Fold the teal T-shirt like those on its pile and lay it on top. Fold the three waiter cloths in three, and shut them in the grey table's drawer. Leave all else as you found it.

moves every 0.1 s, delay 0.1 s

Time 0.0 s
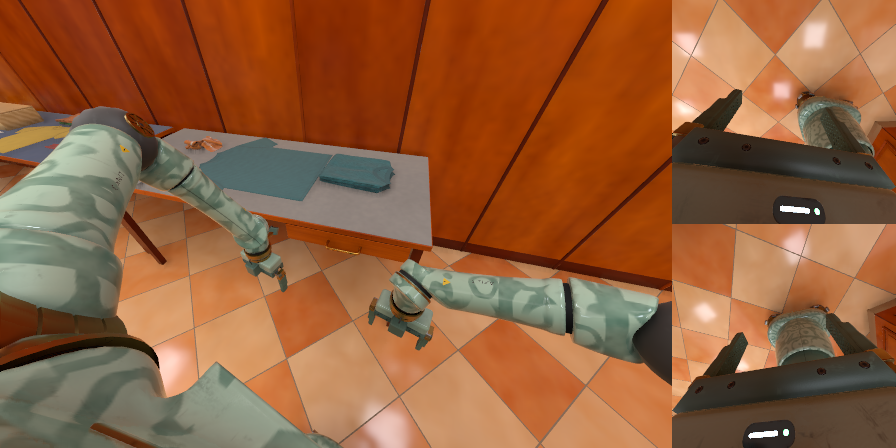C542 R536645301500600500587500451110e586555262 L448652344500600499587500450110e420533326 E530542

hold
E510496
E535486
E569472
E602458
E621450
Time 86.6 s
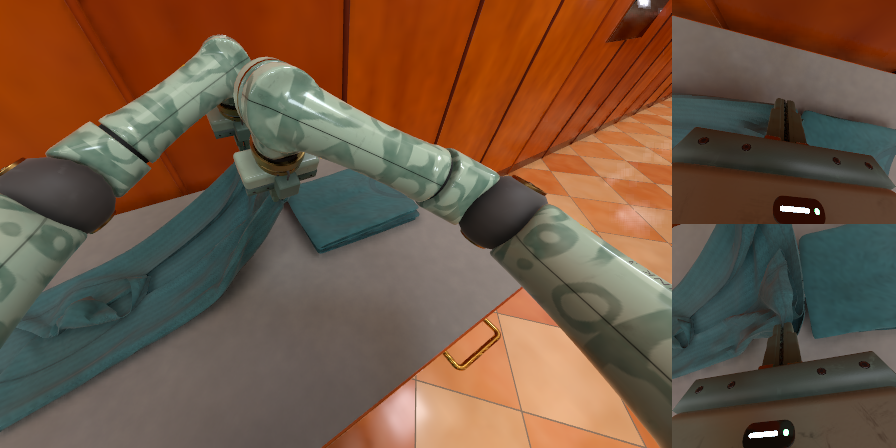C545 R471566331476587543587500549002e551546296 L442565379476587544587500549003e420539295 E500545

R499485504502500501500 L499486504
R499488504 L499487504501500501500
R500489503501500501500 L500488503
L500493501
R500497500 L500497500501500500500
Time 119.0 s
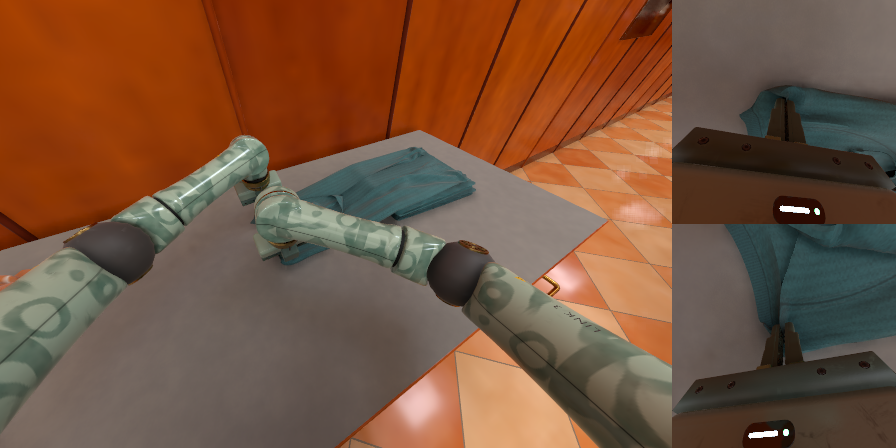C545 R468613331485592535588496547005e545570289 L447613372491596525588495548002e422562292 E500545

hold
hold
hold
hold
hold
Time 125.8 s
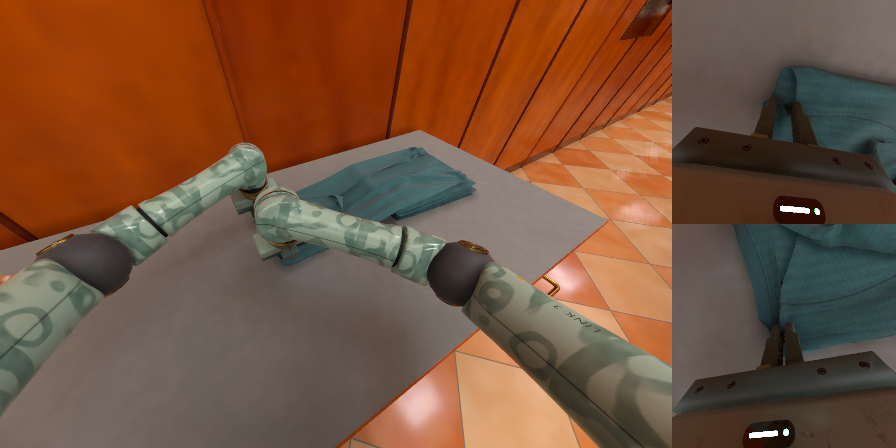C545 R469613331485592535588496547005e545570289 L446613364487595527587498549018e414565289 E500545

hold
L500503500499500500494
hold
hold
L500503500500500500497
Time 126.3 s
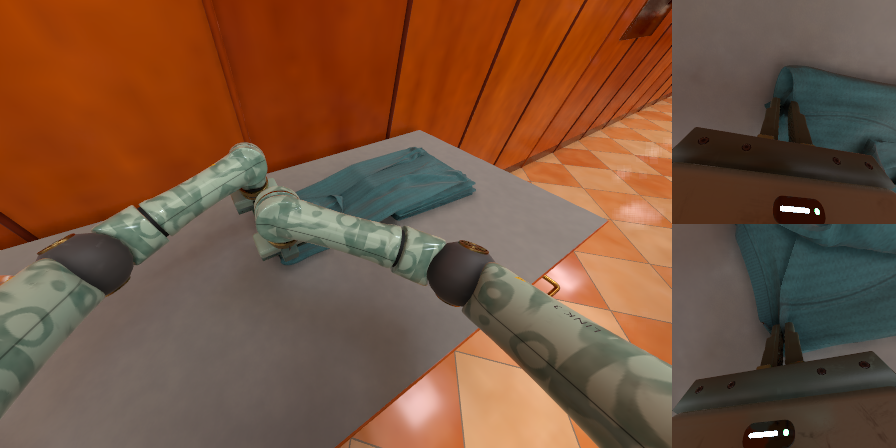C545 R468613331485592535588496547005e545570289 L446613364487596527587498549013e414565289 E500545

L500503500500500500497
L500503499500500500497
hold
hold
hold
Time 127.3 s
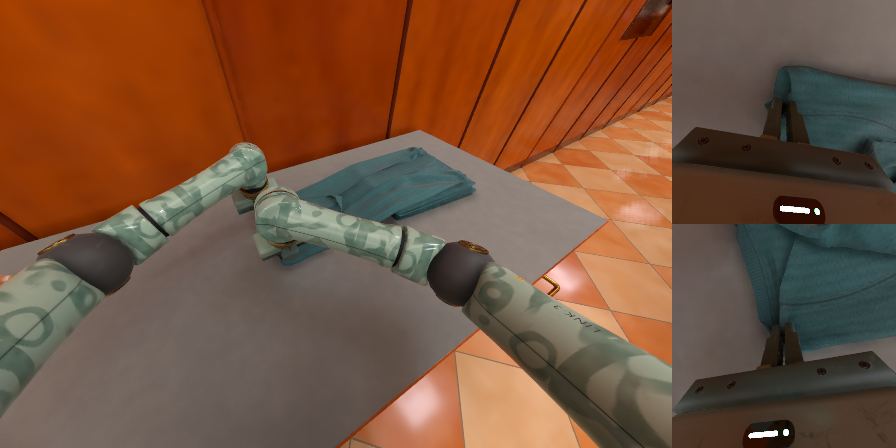C545 R468613331485592535588496547005e545570289 L446613364487596527587498549003e414565289 E500545

L500503500500500500503
L500503500500500500495
hold
hold
hold
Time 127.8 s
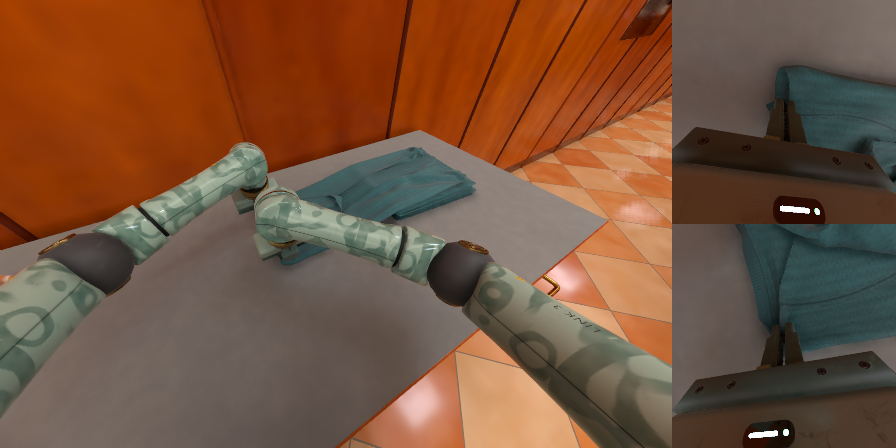C545 R468613331485592535588496547005e545570289 L446613364487596527587498549003e414565289 E500545

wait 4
R500499499499499501500 L500499500500500501500
R500495499 L501494500
R500491500500499502500 L502489501500500502500
R501487500500499502500 L503485501
R502486500500499503495 L504484501501499502500
R503485500500499503500 L504483502501499502500
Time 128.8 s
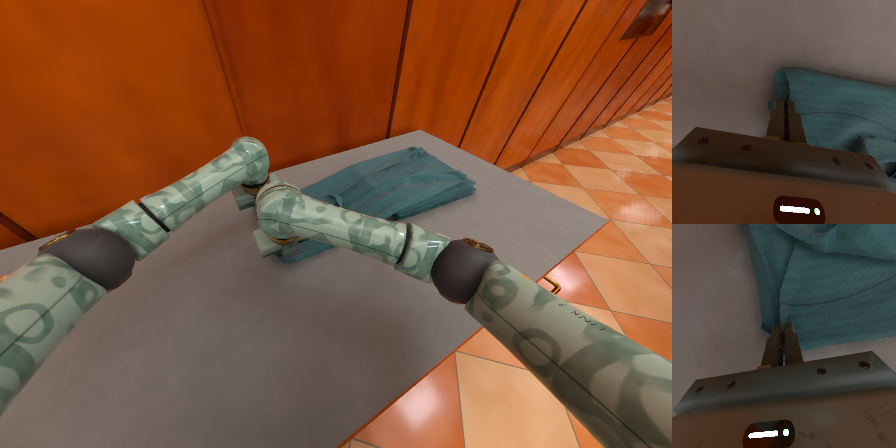C545 R469609331482592535587499549004e548569290 L448608365485595527587500549003e416562290 E500545

R503484500500499503500 L505483503501499503500
R504482501500499503500 L507481503501500503500
R505481501501499503500 L509481503501500503500
R507481502501499503500 L510480504501499503500
R507482501501499503500 L511481504501499504500
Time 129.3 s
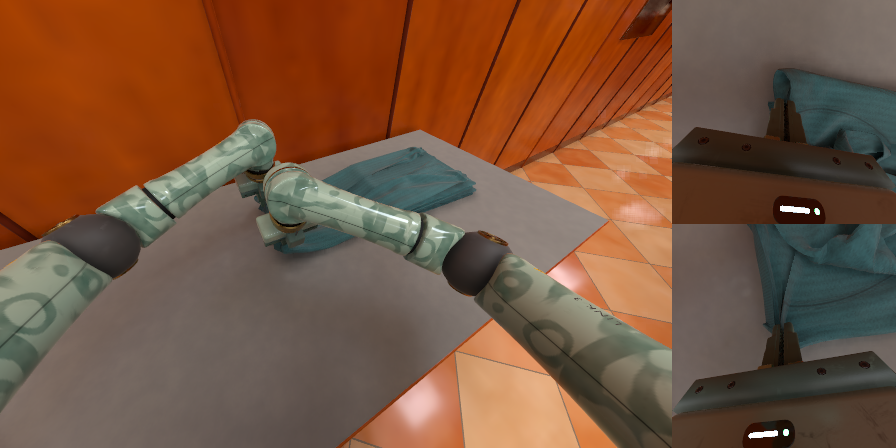C545 R471600331476591535586503550003e552566292 L451599366481594528587503550003e421557293 E500545

R508482502501499503500 L512482505501499504500
R509483502501499503500 L514484505501499504500
R510485502501498503500 L514486505501499503500
R511488503501498503500 L514489505501499503500
R511489503500499503500 L513490505501499503500
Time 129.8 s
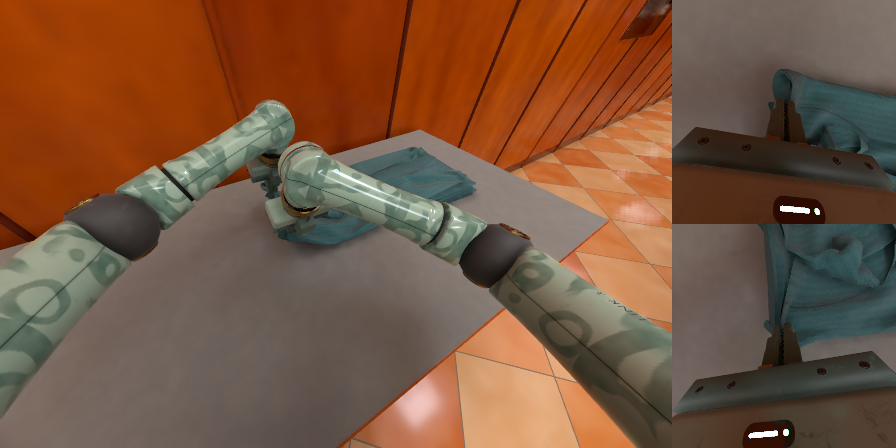C545 R476592333471589536585507552003e559564293 L458591369474592529585507552003e430551296 E500545

R510491503500499503500 L513492505501499503500
R510493503 L512493505
R509494503501499502500 L511494504500500502500
R508495502500499502500 L509496503500500502500
R505497501 L506497502
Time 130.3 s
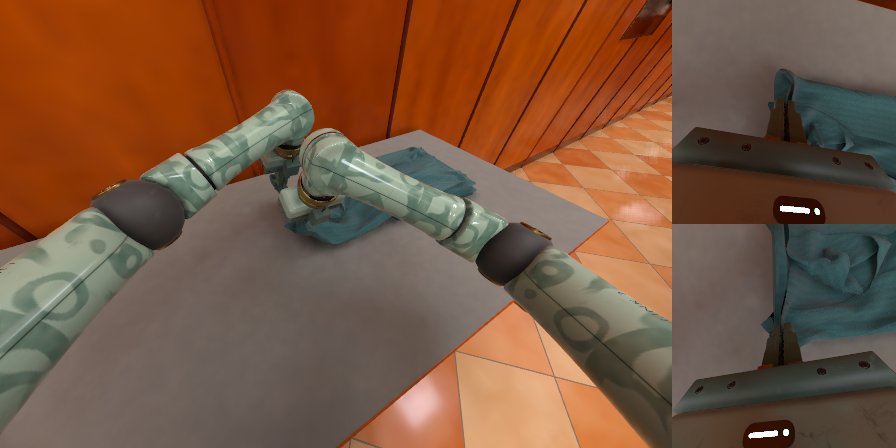C545 R481588335466587536584510554003e564564293 L464588372470591529584511553003e440548297 E500545

hold
hold
hold
hold
hold
hold
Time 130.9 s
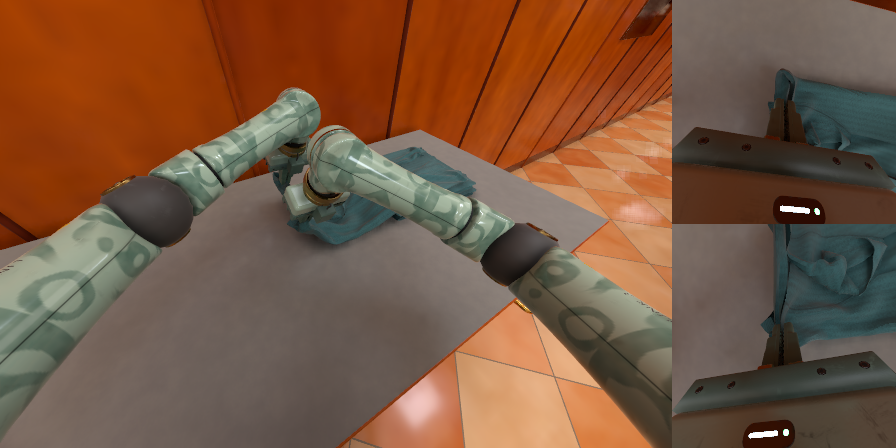C545 R482587335466587536584511554003e565564293 L465587372470591530584511553003e441547297 E500545

hold
B501498500
B503496500
R501500499 B504493500
B505491500
B506488500
B508486500
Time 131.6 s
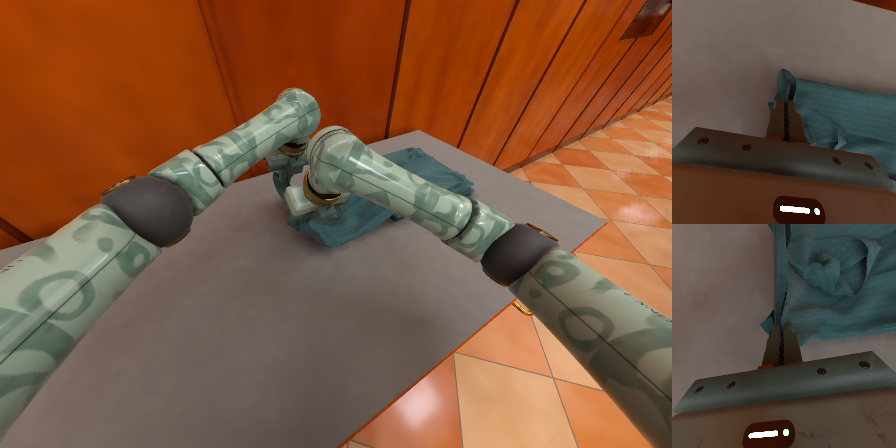C545 R482588335466587536584511554003e566564293 L465587372470591530584511553003e442547298 E500545

B509484500
B510482500
B511480500
B512479500
B513477500
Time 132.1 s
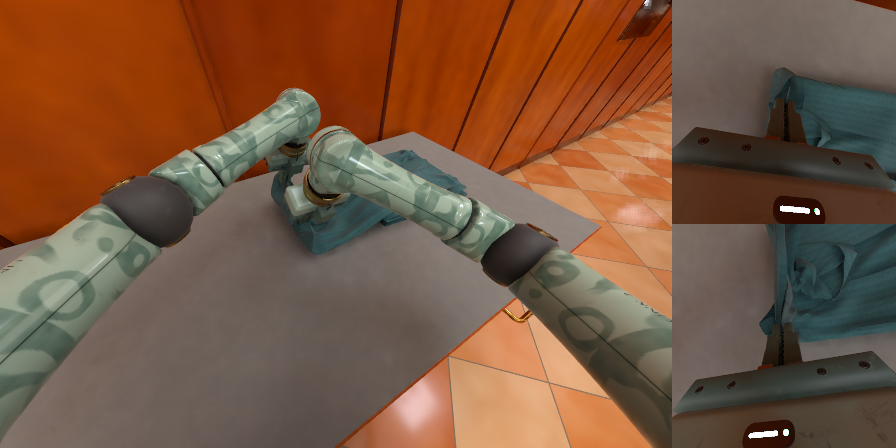C545 R482587335466587536584511554003e566564293 L465587372470591530584511553003e442547298 E500545

B514475500
B516473500
B516471499
B517470499
B517469500
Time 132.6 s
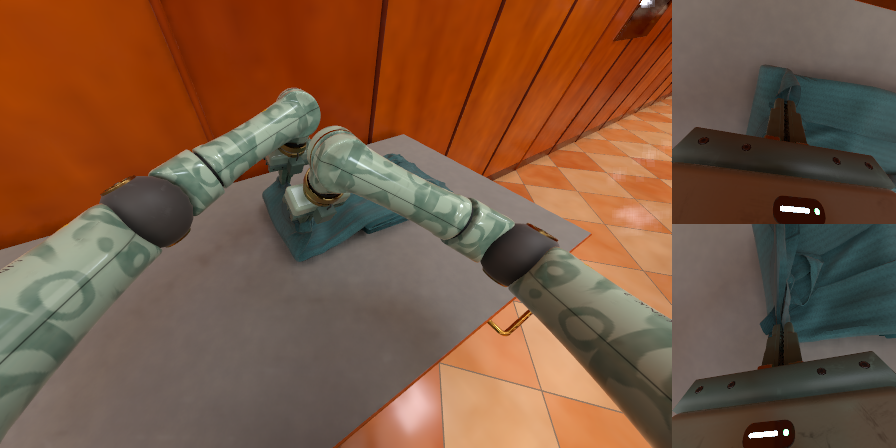C545 R482588335466587536584511554003e567564293 L465588372470591529584511553003e443547298 E500545

L500499499 B518468500
B519467500
B520466500
B520465500
B519465500
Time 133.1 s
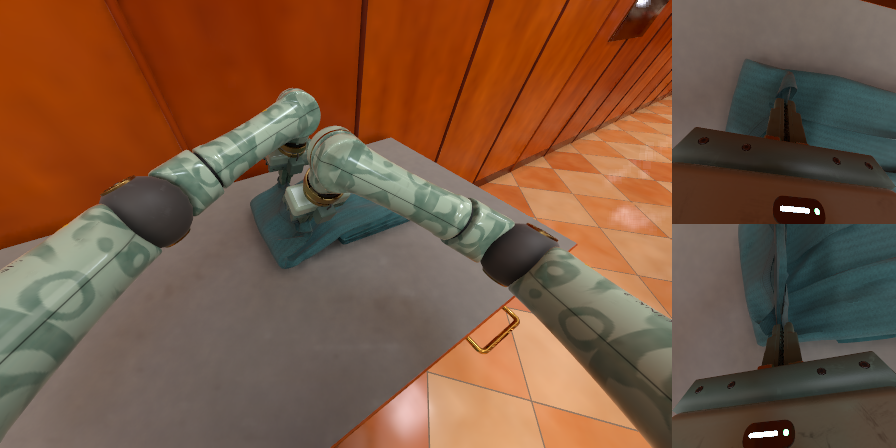C545 R482588335466587536584511554003e567564294 L465587372470591530584511553003e443547298 E500545

B520465500
B520464500
B520464499
B520464499
B520465500
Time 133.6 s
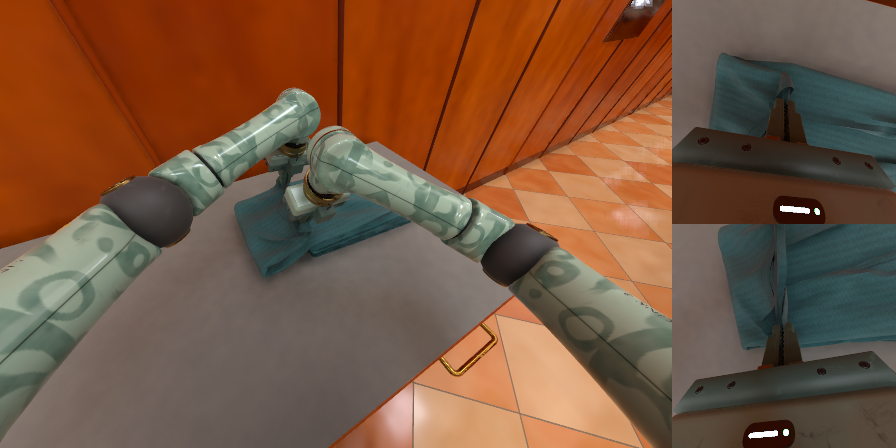C545 R482588335466587536584511554003e567564294 L465587372470591529584511553003e443547298 E500545

B520465500
B519466500
B519467500
B518468500
B518468500
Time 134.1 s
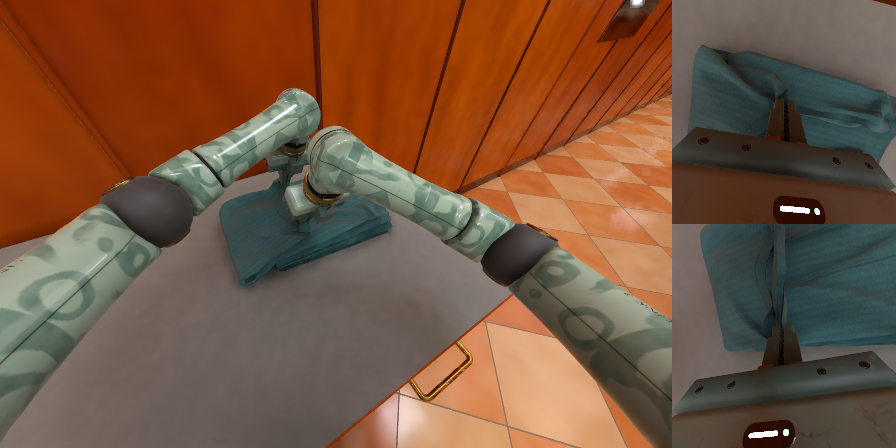C545 R482587335466587536584511554003e566564294 L465587372470591530584511553003e442547298 E500545

B517470500
B516471499
B515473499
B515474500
B514476500
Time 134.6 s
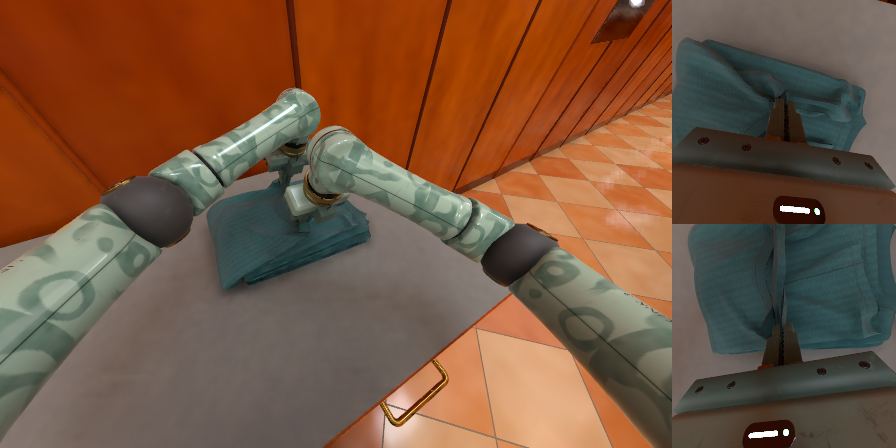C545 R482588335466587536584511554003e566564293 L465587372470591530584511553003e442547298 E500545

B513477500
B511479500
B510481500
B509484500
B508486500
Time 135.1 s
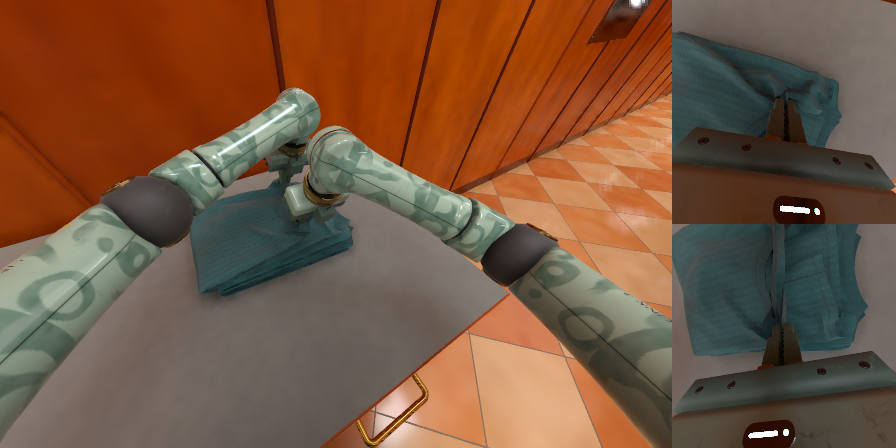C545 R482588335466587536584511554003e565564293 L465587372470591530584511553003e441547298 E500545

B507488500
B506490500
B505493500
B503495500
hold
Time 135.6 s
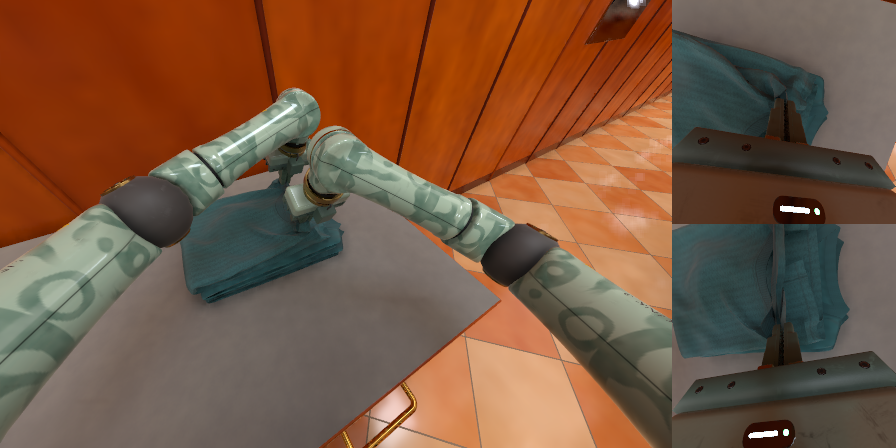C545 R482588335466587536584511554003e565564293 L465587372470591529584511553003e441547297 E500545

hold
hold
hold
hold
hold
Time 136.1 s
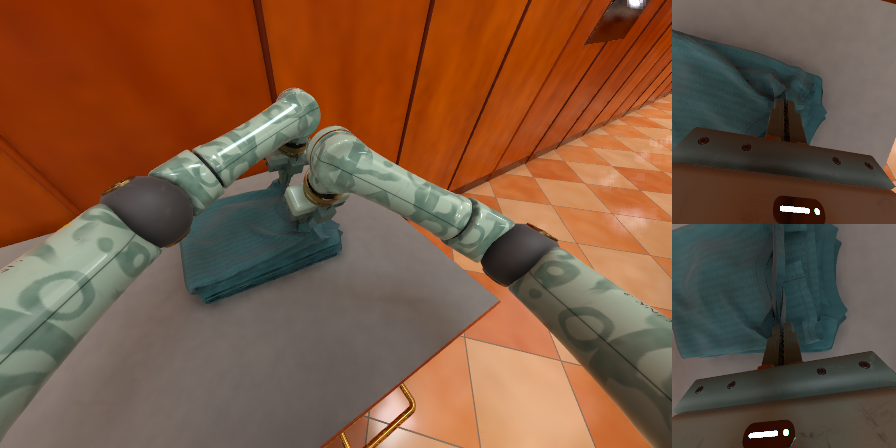C545 R482588335466587536584511554003e565564293 L465587372470591530584511553003e441547297 E500545

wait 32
R502500500 L502500500501500500500
R504501501501500500500 L504501502
R506502502 L506502503502500501500
R508502503502500501500 L507502503503500501500
R508503503502500501500 L507503503503500500500
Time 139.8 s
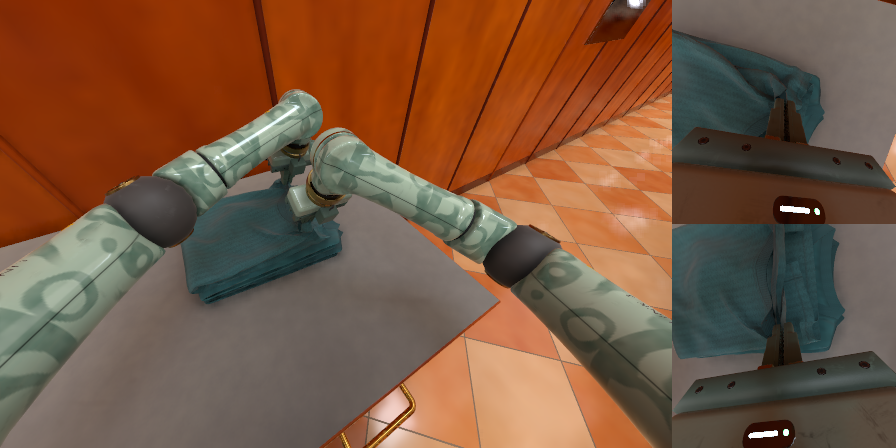C545 R483588336466587536584510554003e567565292 L467588373469590531584510553003e443548297 E500545

R508504503502500500500 L507504503503501500500
R508505503502501500500 L507505503503501500500
R507506502503501500500 L507506504503501501500
R507506501503500501500 L506506503503501500500
R507507502503500501500 L506507503504501500500
